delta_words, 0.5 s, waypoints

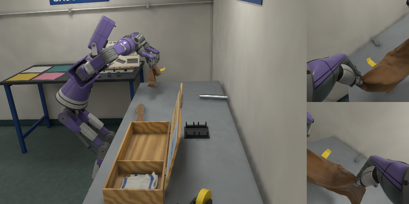R -47 522 2005, 6 100 2, 99 -6 -9, 0, tips 14 43 126, 16 54 126, 7 45 63, -10 43 56. L -19 537 2220, 5 100 0, -99 5 11, 0, tips 15 -42 126, 22 -53 126, 4 -49 126, -12 -47 122. Base. Camera 1628, -2 37 93, 100 6 0

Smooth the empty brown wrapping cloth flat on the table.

R left 6 up 24 tipnear 1 cw 1 tipright 1t505535483i507465481m500499501r500500500 L left 11 up 40 away 1 tipright 2 open 1t504464483i496524489m501511494r500500500 B500500500
